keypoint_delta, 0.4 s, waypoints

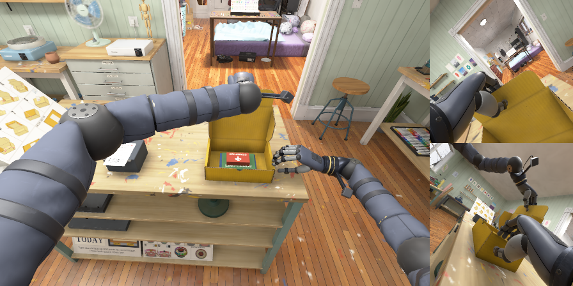R 221 527 467, -79 58 20, -57 -81 13, 28, tips 15 27 124, 21 69 126, 4 70 126, -13 68 122, -28 69 109. L 97 334 605, 4 83 56, -5 56 -83, 7, tips 16 -37 123, 21 -58 124, 4 -60 125, -13 -60 121, -27 -64 109. Base. Head -1 42. Camera 593, 0 67 75, 100 0 0

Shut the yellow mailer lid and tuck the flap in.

R496506501495491500512518496t499500500i499494499m500492499l500500500 L499512487502486525502474527t499507502i500504501m500506501r500508500l500499500 B500500500
